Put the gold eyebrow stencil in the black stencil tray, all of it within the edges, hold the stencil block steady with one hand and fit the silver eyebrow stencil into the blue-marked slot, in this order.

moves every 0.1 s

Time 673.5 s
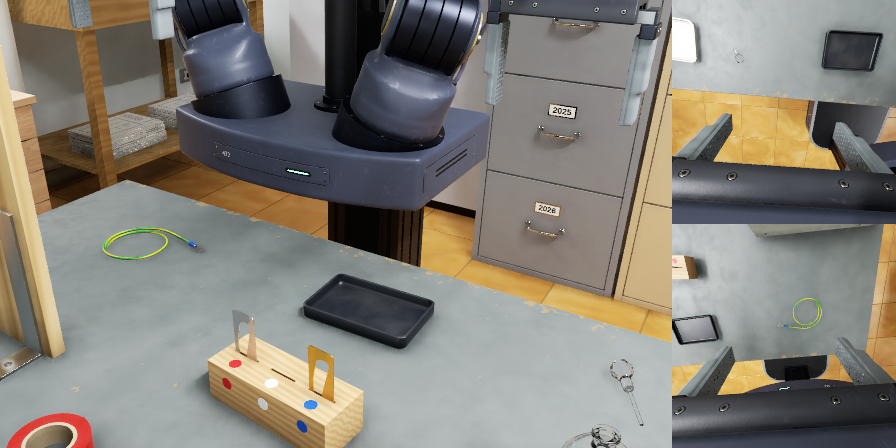C527 R440532422500600500416500554110e423465499 L544545396500600500416500554110e551459469

R500499502 L500499501500500500460
R493498508 L497501499499500501460
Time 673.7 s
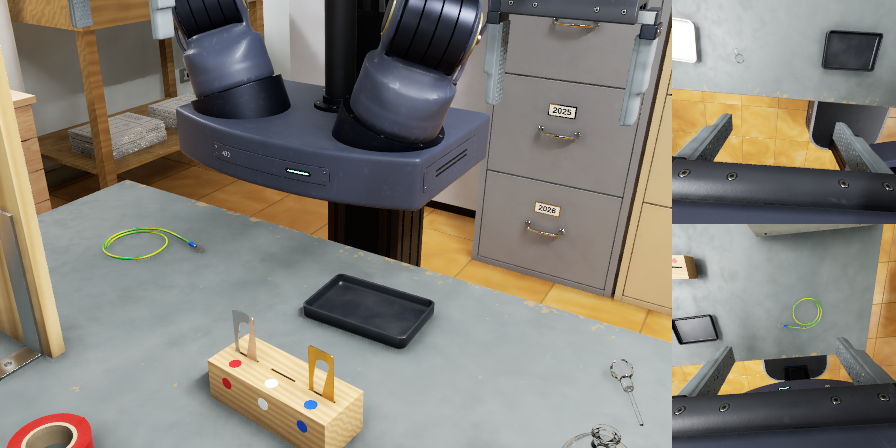C527 R440532423500600500416500554110e423465499 L544545396500600500416500554110e551459469

R483497519 L492505496497500502460
R476495526 L479513487492501505500
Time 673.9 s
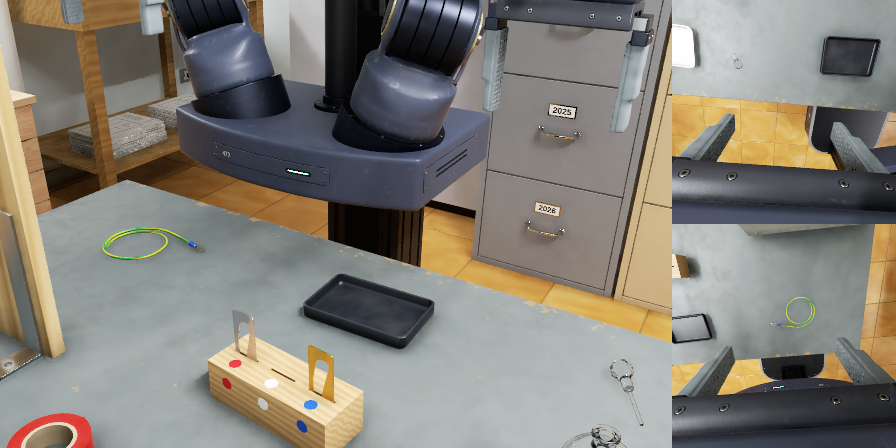C527 R435532427500600500416500554110e422464502 L542547394498600497416500554097e551459469

R476495528 L465523476486502509460
R482496521 L454531467482503513460
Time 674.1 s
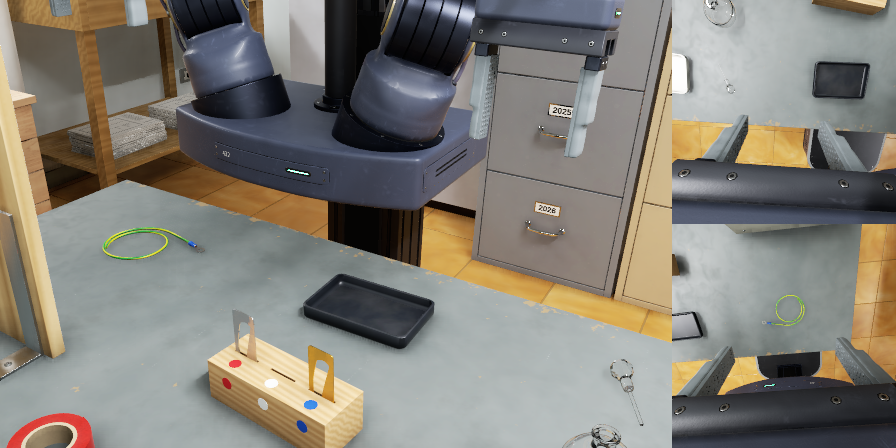C527 R430531433500600500416500554110e419462508 L533553388490599486417499556069e550460466

R492498510 L449534463479503515463
L448534462479503515500
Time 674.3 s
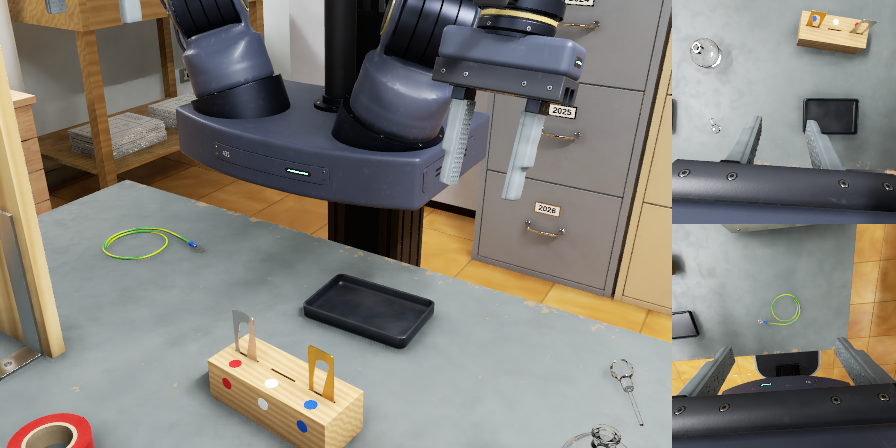C527 R429531434500600500416500554110e418462511 L522561380479594472419499558040e550461461

L447534462478503515500
L452530466480502514500
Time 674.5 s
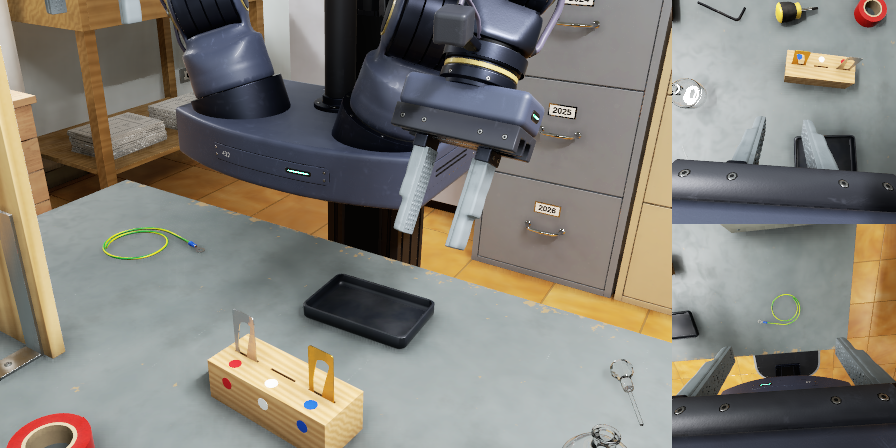C527 R429531434500600500416500554110e418462511 L511568372468586459420499560039e549463452

L460526472483501511500
R500499502 L467521476485501509500
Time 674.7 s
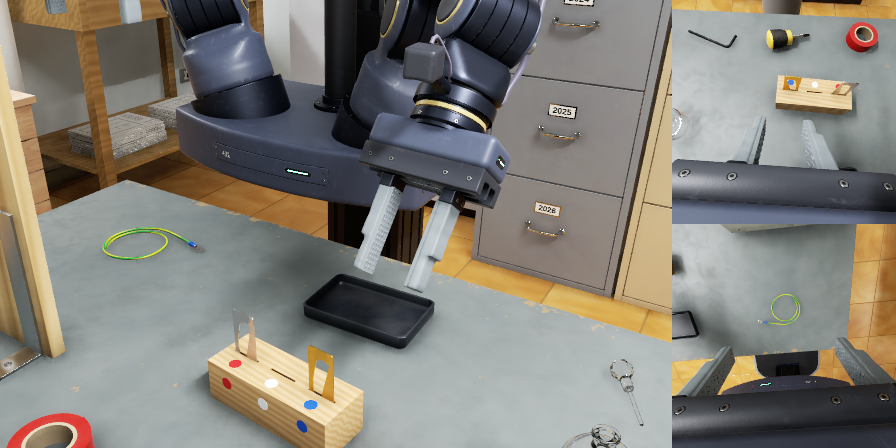C527 R429531434500600500416500554110e418462511 L503574366462578451421500561039e550468443

L476515483489501508500
L485507489493500506500
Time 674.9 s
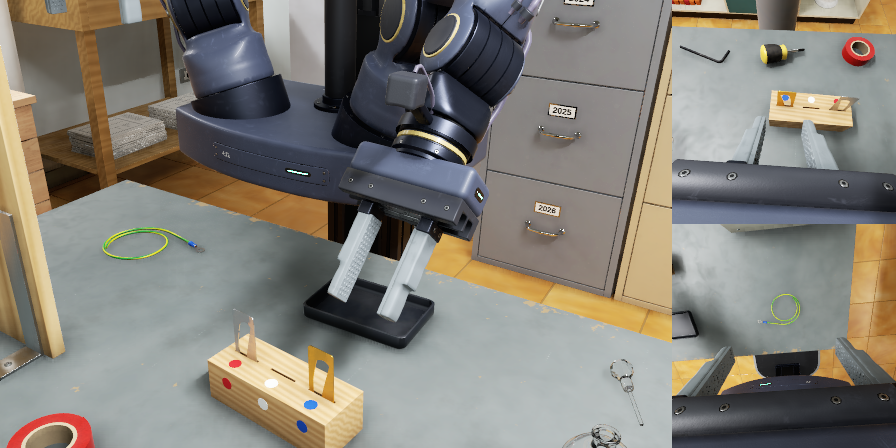C527 R429531434500600500416500554110e418462511 L499577362458573446421499561039e556475436

L492502495496500503500
hold
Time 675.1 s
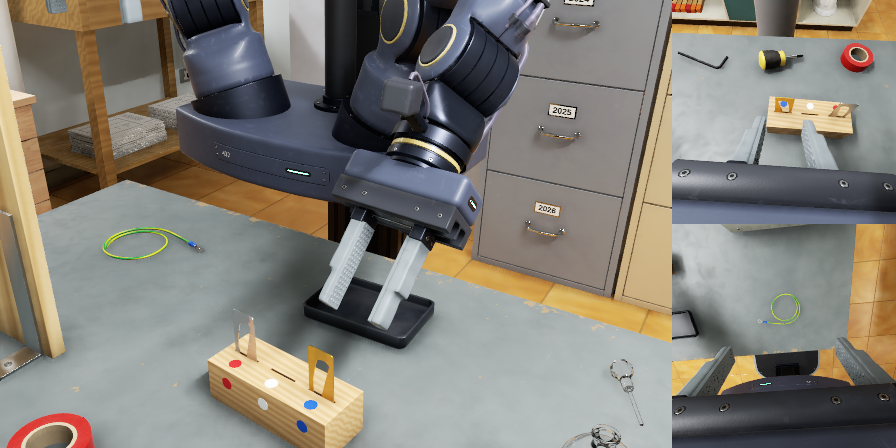C527 R429531434500600500416500554110e418462511 L497577361457571444421500561039e559478433

L500499501499500500500
L500499501
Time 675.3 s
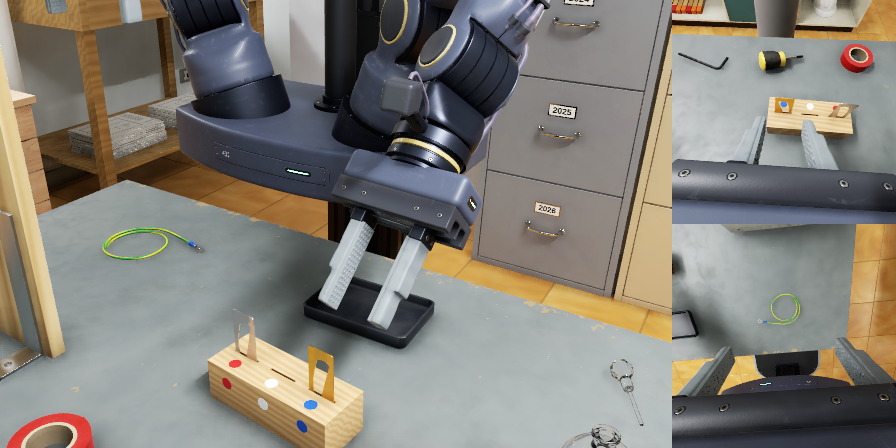C527 R429531434500600500416500554110e418462511 L497577361457571444421500561039e559478433

hold
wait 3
R499499502 L500499502
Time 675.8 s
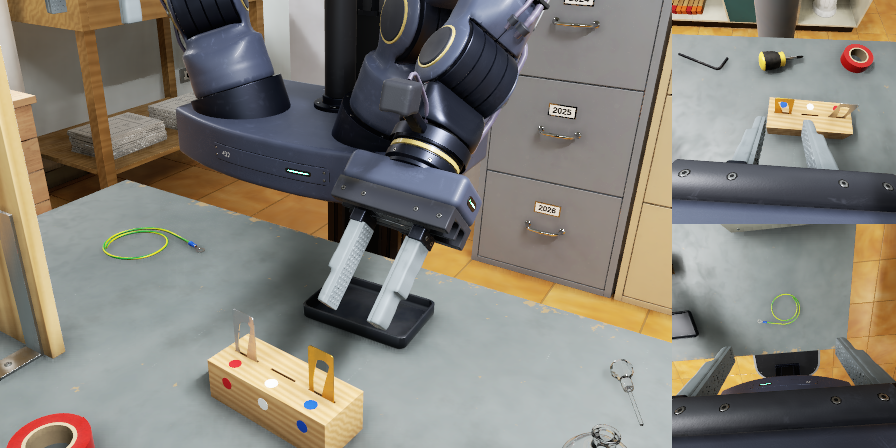C527 R429531434500600500416500554110e418462511 L497577361457571444421500561039e559478433

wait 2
R500499502
hold
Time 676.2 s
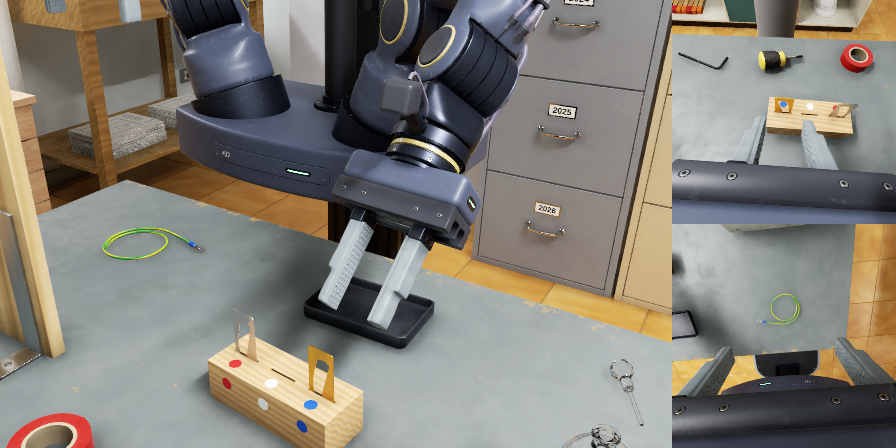C527 R429530434500600500416500554110e418462511 L497577361457571444421500561039e559478433

L499500501
L498502498
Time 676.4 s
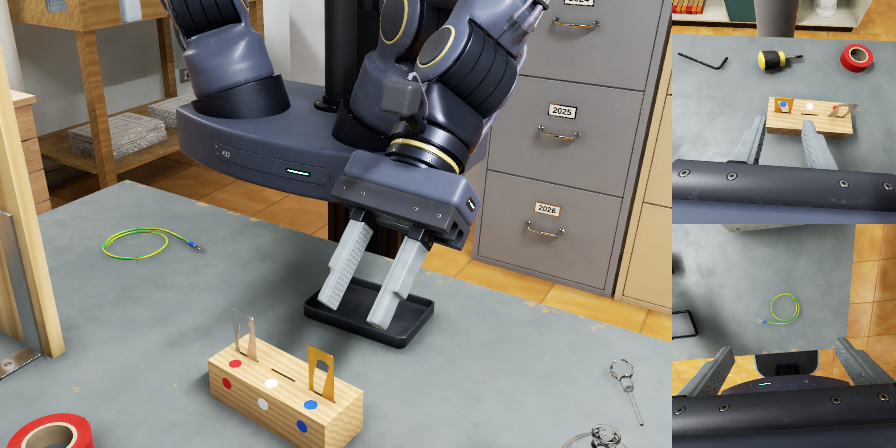C527 R429530434500600500416500554110e418462511 L497578361457571444421500561039e559478433

L495506495
L493510492
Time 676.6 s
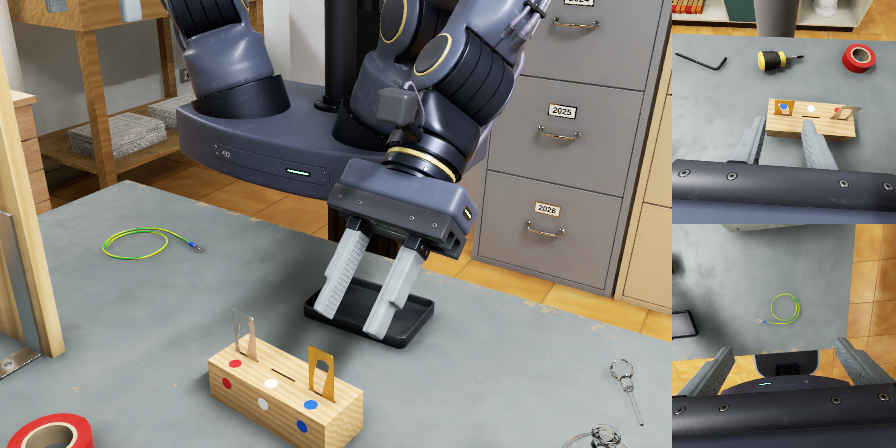C527 R429530434500600500416500554110e418462511 L496579360457571444421500561039e559479431

L491512489
L491513488
